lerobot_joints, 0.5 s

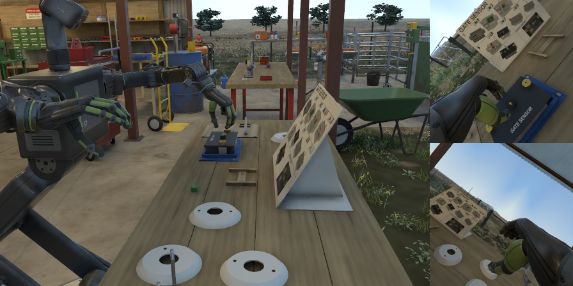R joints 56 140 -67 135 -136 -20 -120, 329 -400 245, 67 19 -71, 69 19 70, 70, tips 15 5 125, 21 89 126, 4 89 125, -12 90 122, -27 91 108. L joints 80 72 -73 116 73 -62 28, 478 280 98, 4 -2 -100, -95 31 -4, 30, tips 16 -24 125, 24 -70 126, 6 -69 125, -10 -41 62, -21 -39 57. Torso joints 308. Base. Camera 640 -1142 460, -13 95 -29, 99 12 -3
{"right_j1.pos": 56.0, "right_j2.pos": 140.2, "right_j3.pos": -67.4, "right_j4.pos": 135.0, "right_j5.pos": -136.1, "right_j6.pos": -20.2, "right_j7.pos": -119.8, "right_grip.pos": 72, "right_thumb_x.pos": 15.1, "right_thumb_y.pos": 4.6, "right_thumb_z.pos": 124.6, "right_index_x.pos": 21.0, "right_index_y.pos": 89.1, "right_index_z.pos": 125.7, "right_middle_x.pos": 4.0, "right_middle_y.pos": 89.1, "right_middle_z.pos": 125.4, "right_ring_x.pos": -12.4, "right_ring_y.pos": 90.1, "right_ring_z.pos": 121.7, "right_little_x.pos": -27.4, "right_little_y.pos": 91.3, "right_little_z.pos": 108.1, "left_j1.pos": 80.4, "left_j2.pos": 72.5, "left_j3.pos": -73.5, "left_j4.pos": 116.3, "left_j5.pos": 73.4, "left_j6.pos": -62.4, "left_j7.pos": 28.4, "left_grip.pos": 32, "left_thumb_x.pos": 15.8, "left_thumb_y.pos": -24.1, "left_thumb_z.pos": 124.7, "left_index_x.pos": 24.3, "left_index_y.pos": -69.5, "left_index_z.pos": 125.7, "left_middle_x.pos": 5.7, "left_middle_y.pos": -69.2, "left_middle_z.pos": 125.1, "left_ring_x.pos": -10.4, "left_ring_y.pos": -40.7, "left_ring_z.pos": 62.1, "left_little_x.pos": -21.5, "left_little_y.pos": -39.4, "left_little_z.pos": 57.5, "t1.pos": 307.6, "forward.pos": 0.0, "left.pos": 0.0, "turn_left.pos": 0.0}

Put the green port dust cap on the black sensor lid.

{"right_j1.pos": 55.7, "right_j2.pos": 140.4, "right_j3.pos": -67.0, "right_j4.pos": 134.9, "right_j5.pos": -136.0, "right_j6.pos": -20.4, "right_j7.pos": -119.4, "right_grip.pos": 72, "right_thumb_x.pos": 15.2, "right_thumb_y.pos": 4.8, "right_thumb_z.pos": 124.1, "right_index_x.pos": 21.0, "right_index_y.pos": 89.4, "right_index_z.pos": 125.6, "right_middle_x.pos": 4.0, "right_middle_y.pos": 88.9, "right_middle_z.pos": 125.4, "right_ring_x.pos": -12.5, "right_ring_y.pos": 89.9, "right_ring_z.pos": 121.7, "right_little_x.pos": -27.5, "right_little_y.pos": 91.8, "right_little_z.pos": 108.2, "left_j1.pos": 84.7, "left_j2.pos": 54.9, "left_j3.pos": -77.7, "left_j4.pos": 124.5, "left_j5.pos": 59.1, "left_j6.pos": -75.7, "left_j7.pos": 58.5, "left_grip.pos": 32, "left_thumb_x.pos": 15.4, "left_thumb_y.pos": -23.7, "left_thumb_z.pos": 124.6, "left_index_x.pos": 24.3, "left_index_y.pos": -69.6, "left_index_z.pos": 125.7, "left_middle_x.pos": 6.6, "left_middle_y.pos": -70.0, "left_middle_z.pos": 125.1, "left_ring_x.pos": -10.3, "left_ring_y.pos": -40.6, "left_ring_z.pos": 65.3, "left_little_x.pos": -20.9, "left_little_y.pos": -39.5, "left_little_z.pos": 59.3, "t1.pos": 305.7, "forward.pos": 0.0, "left.pos": 0.0, "turn_left.pos": 0.0}
